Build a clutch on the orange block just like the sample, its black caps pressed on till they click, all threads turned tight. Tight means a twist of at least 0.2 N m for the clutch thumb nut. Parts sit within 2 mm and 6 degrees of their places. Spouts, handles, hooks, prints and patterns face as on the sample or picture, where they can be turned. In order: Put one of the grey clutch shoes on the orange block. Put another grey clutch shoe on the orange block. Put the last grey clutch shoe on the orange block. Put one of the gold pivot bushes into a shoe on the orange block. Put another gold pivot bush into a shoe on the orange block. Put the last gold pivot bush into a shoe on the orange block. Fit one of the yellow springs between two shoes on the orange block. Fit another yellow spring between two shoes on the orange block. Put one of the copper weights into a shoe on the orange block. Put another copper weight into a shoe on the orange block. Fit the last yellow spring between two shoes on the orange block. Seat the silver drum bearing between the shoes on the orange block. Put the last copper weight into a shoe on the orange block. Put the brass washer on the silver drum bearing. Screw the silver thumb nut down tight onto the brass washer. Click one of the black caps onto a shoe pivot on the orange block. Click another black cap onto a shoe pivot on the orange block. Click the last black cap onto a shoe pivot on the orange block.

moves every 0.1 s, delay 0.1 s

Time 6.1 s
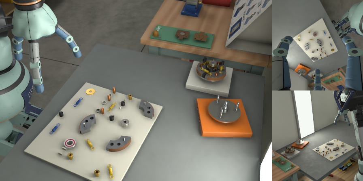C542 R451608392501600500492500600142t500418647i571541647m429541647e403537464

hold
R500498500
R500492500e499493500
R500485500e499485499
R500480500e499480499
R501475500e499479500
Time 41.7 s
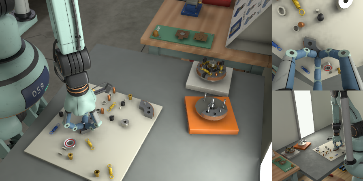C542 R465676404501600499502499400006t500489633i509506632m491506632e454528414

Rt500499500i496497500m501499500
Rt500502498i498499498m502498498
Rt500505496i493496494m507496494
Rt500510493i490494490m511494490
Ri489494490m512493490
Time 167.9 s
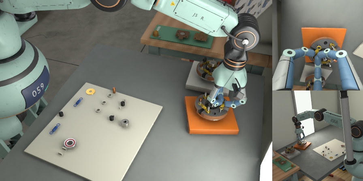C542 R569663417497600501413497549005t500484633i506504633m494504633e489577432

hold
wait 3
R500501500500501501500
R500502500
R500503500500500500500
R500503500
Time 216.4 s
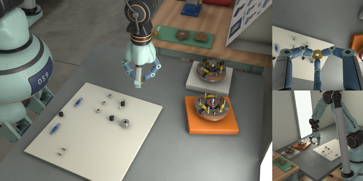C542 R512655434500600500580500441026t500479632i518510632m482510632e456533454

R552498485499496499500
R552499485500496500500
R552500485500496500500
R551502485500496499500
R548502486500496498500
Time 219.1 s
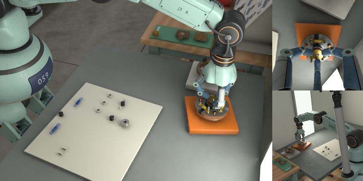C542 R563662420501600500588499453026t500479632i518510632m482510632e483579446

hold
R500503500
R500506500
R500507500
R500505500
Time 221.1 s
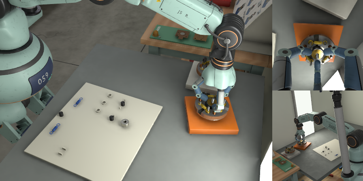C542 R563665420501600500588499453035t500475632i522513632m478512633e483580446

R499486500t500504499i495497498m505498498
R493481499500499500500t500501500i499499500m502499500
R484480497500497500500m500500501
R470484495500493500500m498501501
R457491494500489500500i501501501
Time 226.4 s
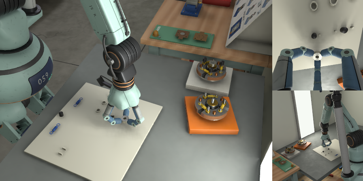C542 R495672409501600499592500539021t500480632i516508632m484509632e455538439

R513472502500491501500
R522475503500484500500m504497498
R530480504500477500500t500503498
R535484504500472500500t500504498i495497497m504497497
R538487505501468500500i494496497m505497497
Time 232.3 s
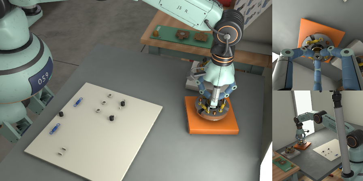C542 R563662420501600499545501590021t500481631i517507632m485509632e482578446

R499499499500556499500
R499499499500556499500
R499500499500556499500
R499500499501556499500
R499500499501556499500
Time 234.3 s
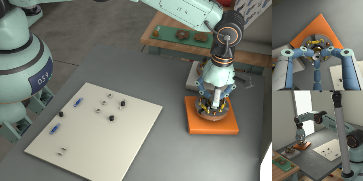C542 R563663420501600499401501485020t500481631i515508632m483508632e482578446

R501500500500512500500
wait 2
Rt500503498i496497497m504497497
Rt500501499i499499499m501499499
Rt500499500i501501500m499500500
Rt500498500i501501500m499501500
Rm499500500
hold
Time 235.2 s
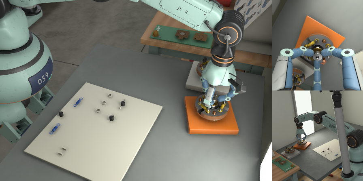C542 R563663420501600499400501505024t500479631i517510632m481509632e483578446

hold
R500500500500477500500
R500500500500454501500
R500499500500446501500
R500500500500445501500
R500499500500445501500
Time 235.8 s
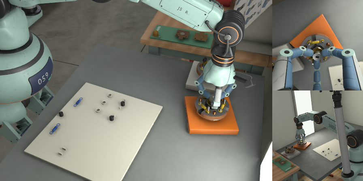C542 R563662420501600499417500445025t500479631i517510632m481509632e483578446

R500500500500445501500
R500500500500445500500t500501500
R500500500500445500500
R500499500500444501500
R500500501499444501500
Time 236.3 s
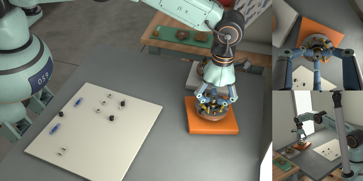C542 R563662420501600499505499400024t500479632i517510632m481509632e483578446

R500500500500445501500
R499499500500445501500
R499500500500446501500
R500500500500445501500
R500500500500445501500
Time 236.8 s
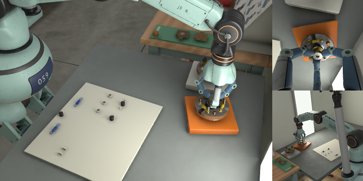C542 R563662420501600499588499453024t500480632i517510632m481509632e483578446

R500500500500446500500
R500500500500445500500i500499499
R500500500499445501500i500498499
R500500500499445501500
R500500500500445501500
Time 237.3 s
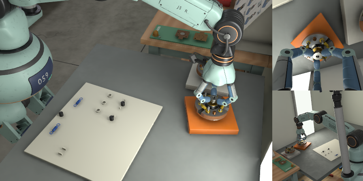C542 R563662420501600498586500551024t500480632i517509632m481509632e482577447

R500500499500446501500
R500501500500445501500
R500500500500445501500
R500500500500445500500
R500500500500445500500i499500500
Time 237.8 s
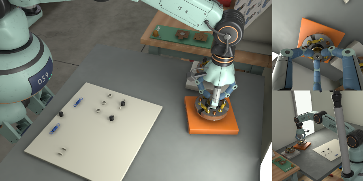C542 R563662420501600499500501600024t500480632i518509632m481509632e482578446

R500500500499446501500
R500500500499445501500
R500500500500448501500
R500500500500467500500
hold
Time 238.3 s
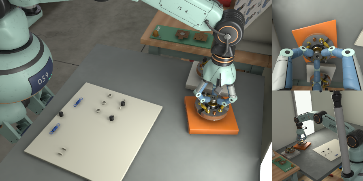C542 R563662420501600499418501558024t500480632i517509632m481509632e482578446

hold
hold
Rt500504501i500501500m505499500
Ri500501501
Rt500499501m505499500
R500500500t500500499i497498499m503499498
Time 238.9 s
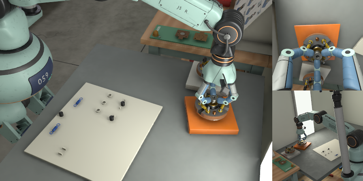C542 R563662420501600499416502554023t500481633i517510633m484509633e482577446

Rt500503497i493496496m505498496
Ri494497496
R500500499500512500500i495497497
R500500500500534500500m505497497
R500499500500549499500i496498498
R500499500500554499500
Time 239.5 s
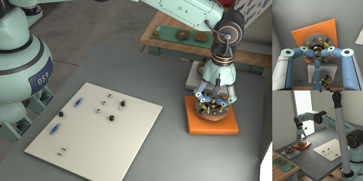C542 R563662420501600499446502584021t500482632i516509632m484509632e482578447

R500499500501556499500t500504498i494498497m505496496
R500500500501555499500t500505497i493497496m506495495
R500500500500555499500
R500499500500556500500
R500499500500555500500
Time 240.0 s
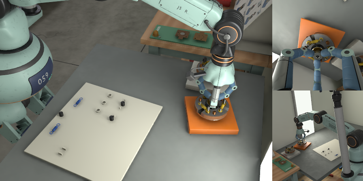C542 R563662420501600499544501590020t500482632i516509632m484508632e482578447

R500499500500555499500m506495496
R500499500500556499500
R500499500501556499500
R500499500500555499500
R500499500500555499500
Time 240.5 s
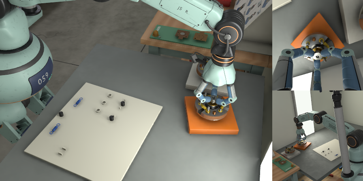C542 R563662420501600499600499508020t500482632i516509632m484508632e482578447

R500499500500555499500
R500499500500555499500
R500499500500555499500
R500499500500555499500
R500499500500555499500
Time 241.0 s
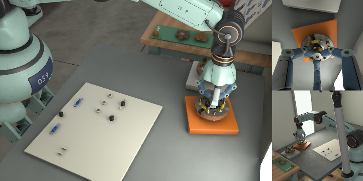C542 R563662420501600498559498419020t500482632i516509632m484508632e483578447

R500499500500555499500
R500499500501556499500
R500499500501556499500
R500499500500556499500
R500499500500555499500
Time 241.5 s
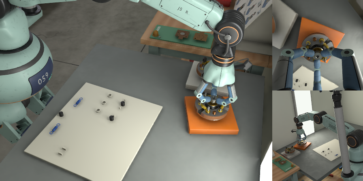C542 R563662420501600499460499408020t500482632i516509632m484508632e483578446

R500499500500554499500i494497497m506494495
R500499500500555499500
R500499500500556499500
R500499500500556500500
R500499500500543500500
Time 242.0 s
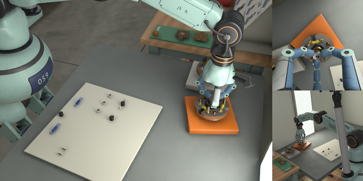C542 R563662420501600499401501487020t500482632i515509632m483507632e482578446

R500499500500520500500
R500499500500505500500
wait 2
Rt500503499i497498499m503497498
Rt500501500i499500500m501500500
Rt500498500i502501500m498501500
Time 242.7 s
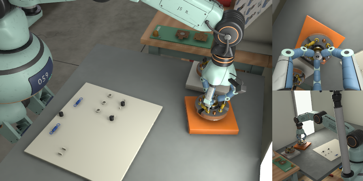C542 R563662420501600499400501505021t500482632i516509633m483507632e483578446

hold
hold
hold
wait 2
R500500500500488500500
R500500500500466500500
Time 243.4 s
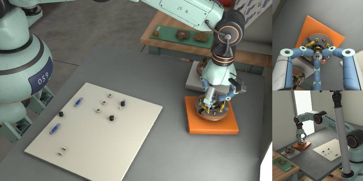C542 R563662420501600499400501498025t500480632i517510632m481508632e483578446

R500500500500450501500
R500500500500446501500
R500500500500446501500
R500500500500444500500
R500500500500445500500
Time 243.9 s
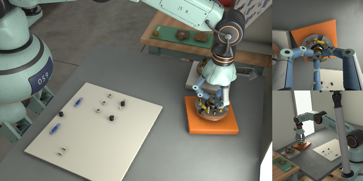C542 R563662420501600499446499416025t500480632i518510632m481508632e483578446

R500500500500444501500m500501500
R500500500500445501500
R500500500500446501500
R500499500499445501500t500499500i501500500m500501500
R500500500500445500500
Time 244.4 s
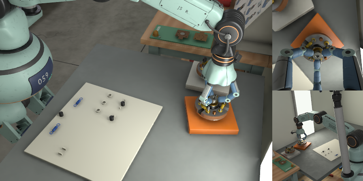C542 R563662420501600498544498410025t500480632i518510632m481509632e483578447

R500500500500445501500t500499501
R500500499500446501500m500501500
R500500500500445501500
R500500500500445501500
R500500500499445501500
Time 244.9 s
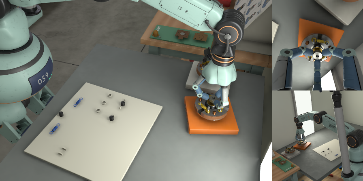C542 R563662420501600499600499492027t500478633i518510633m481510632e483578446

R500500500500445500500
R500500500500445501500
R500500500500444501500
R500500501500445501500
R500500500499445500500
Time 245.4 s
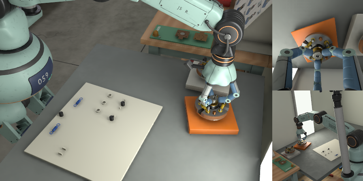C542 R563662420501600499558500581027t500478633i518510633m481510632e482578446

R500500500499445500500
R500500500500444501500
R500500500500445501500
R500500500500445501500
R500500500499445501500
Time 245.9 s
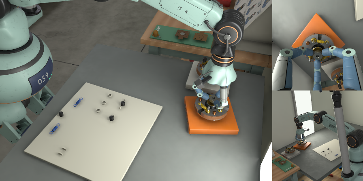C542 R563662420501600499460501592027t500478633i518510633m481510632e482578446

R500501500499445501500
R500500500500457500500
R500500500500479500500
hold
R500500500
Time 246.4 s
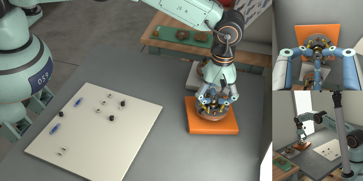C542 R563662420501600499415502553027t500478633i518510633m481510632e482578446

hold
Rt500505500i496498500m504498500
hold
Rt500505500i496498500m504498500
Rt500500499i498499499m501500499
Rt500502498i495497497m505498497
Rt500505496i492496494m508496494
R500500500500512500500i492495494
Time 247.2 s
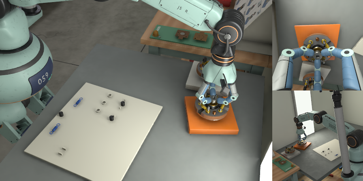C542 R563662420501600499416502554021t500481633i516509633m483509632e482578446

R500500500500534499500
R500499500501550499500i493496496
R500499500501555499500m506495496
R500500500500555500500i492497496
R500499500500554500500
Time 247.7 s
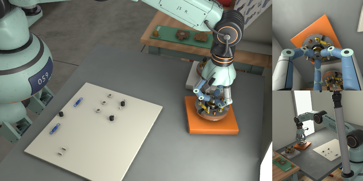C542 R563662420501600499475501597020t500482632i516508632m484509632e482578446

R500499500500555499500
R500499500500556499500
R500500500500555499500
R500500500501555499500
R500499500501555499500
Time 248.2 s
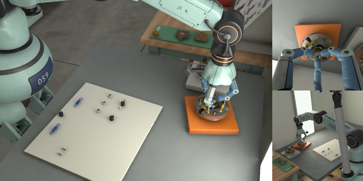C542 R563662420501600498570500572020t500482632i516508632m484509632e482577447

R500500500500555499500
R500500500500556499500
R500499500501555499500
R500500499501555499500
R500500499500555500500
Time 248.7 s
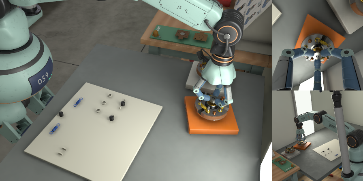C542 R563662420501600499598498478020t500482632i516508632m484509632e482577446

R500499500500556500500
R500500500500555499500
R500500500500556499500
R500499500500555499500
R500500500500555499500
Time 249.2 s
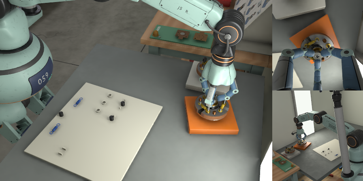C542 R563662420500600498531498405020t500482632i516508632m484509632e483578447

R500500500500556499500
R500500500500555499500
R500499500500555499500
R500499500500555499500
R500500500500555499500
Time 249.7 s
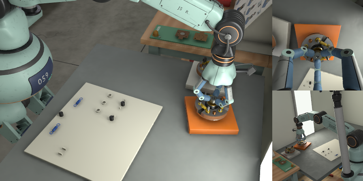C542 R563662420500600499435499424020t500482632i516508632m484509632e483578446

R500500500500555499500
R500499500500555499500
R500499500500543499500
R500500500500521499500
Ri492497495m505495497
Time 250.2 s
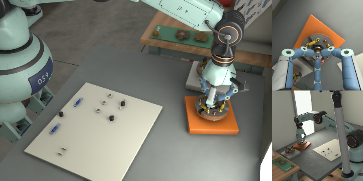C542 R563662420501600499400501503020t500482632i516508632m484509632e482578446

hold
hold
Rt500502498i496498497m503498498
Rt500499500i500499500m501500500
Rt500498500i502501500m499501500
Rt500498500i502501500m499501500
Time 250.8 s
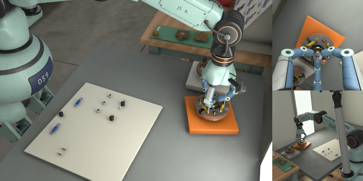C542 R563662420501600499400501505024t500480632i517510633m483509632e482578446

hold
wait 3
R500500500500488501500
R500500500500466501500
R500500500500450501500
R500499500500445501500
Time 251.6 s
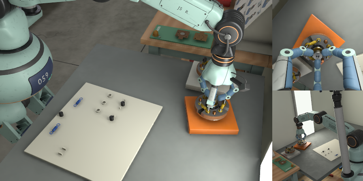C542 R563662420501600499404500472025t500479632i518510632m482510632e483578446

R500500500500445501500
R500500500500445500500
R500500500500445500500
R500499499500445501500
R500500500500445501500
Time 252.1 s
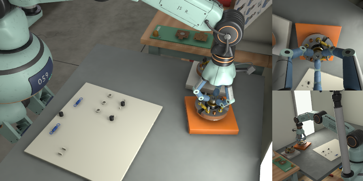C542 R563662420501600499474499403025t500479632i518510632m482510632e483578446

R500500500500445501500
R500500500500445501500i501501500m500501500
R500500500500445501500
R500500500500445500500m499501500
R500500500500446500500
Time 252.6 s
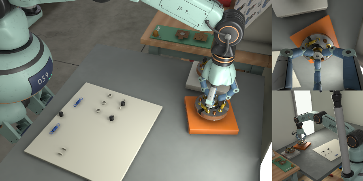C542 R563662420501600499569499428026t500479632i519511632m482510632e482578446

R500500500499445501500
R500500500499445501500
R500500500500444501500
R500500500500445501500
R500500500500445501500
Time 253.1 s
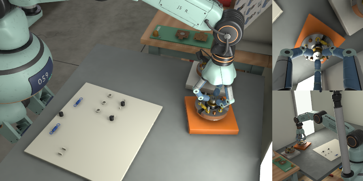C542 R563662420501600499597499523027t500479632i519511632m481511632e482578446

R500500500500445501500
R500500500500445501500
R500500500499444500500
R500500500499445500500
R500500500500445501500
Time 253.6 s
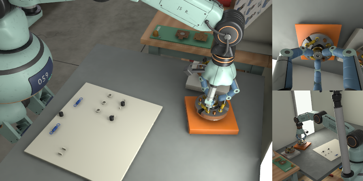C542 R563662420502600499531501595027t500479632i519511632m481511632e482577446

R500501500500445501500
R500500500500445501500
R500499500499445501500
R500500500499445501500
R500500500500457500500
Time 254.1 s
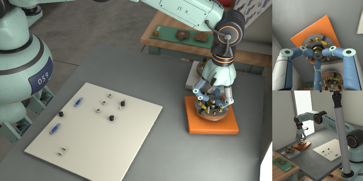C542 R563662420501600499434502576027t500479632i519511632m481511632e483578446

R500500500500479500500
hold
hold
hold
Rt500505500i496498500m504498500
hold
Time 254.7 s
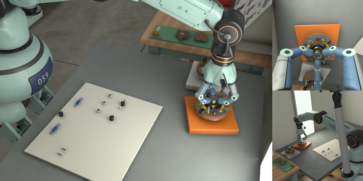C542 R563662420501600499416502554027t500479632i519511632m482511632e482578446

Ri496498500m504498500
Rt500499500i499500500m500499500
Rt500501498i497498497m503498497
Rt500504497i494496495m506496495
Rt500506497i492495495m508495495
Ri493496496
R500500500500512500500
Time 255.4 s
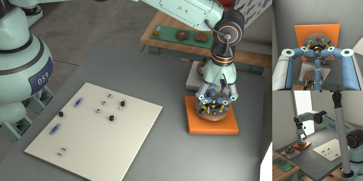C542 R563662420501600499416502554020t500483632i515509632m484509632e482578446

R500500500501534499500
R500500500501549499500
R500500500500555500500
R500501500500555500500
R500501500500554499500
